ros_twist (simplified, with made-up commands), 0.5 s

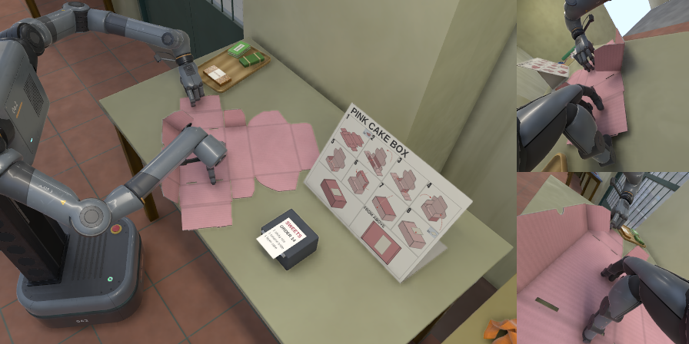R 605 -31 15, 3 3 -100, 5 100 3, 96, tips 16 -11 122, 29 101 125, 6 103 123, -18 103 121. L 540 303 9, 5 -11 -99, -35 93 -12, 30, tips 17 -14 109, 27 -77 109, 6 -44 75, -13 -40 67. Base. Camera 655 -960 1107, 7 63 -77, 99 -10 0

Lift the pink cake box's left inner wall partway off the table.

right_twist: {linear: {x: 0.000, y: 0.000, z: 0.000}, angular: {x: 0.00, y: 0.00, z: 0.00}}
right_gripper: {position: 0.094}
right_thumb: {thumb_x: 0.000, thumb_y: 0.000, thumb_z: 0.000}
right_index: {index_x: 0.000, index_y: 0.000, index_z: 0.000}
right_middle: {middle_x: 0.000, middle_y: 0.000, middle_z: 0.000}
right_ring: {ring_x: 0.000, ring_y: 0.000, ring_z: 0.000}
left_twist: {linear: {x: 0.003, y: -0.039, z: 0.127}, angular: {x: -0.04, y: -0.02, z: 0.00}}
left_gripper: {position: 0.026}
left_thumb: {thumb_x: 0.000, thumb_y: -0.002, thumb_z: -0.002}
left_index: {index_x: 0.000, index_y: 0.000, index_z: 0.000}
left_middle: {middle_x: 0.000, middle_y: 0.000, middle_z: 0.000}
left_ring: {ring_x: 0.000, ring_y: 0.000, ring_z: 0.000}
cmd_vel: {linear: {x: 0.000, y: 0.000}, angular: {z: 0.000}}
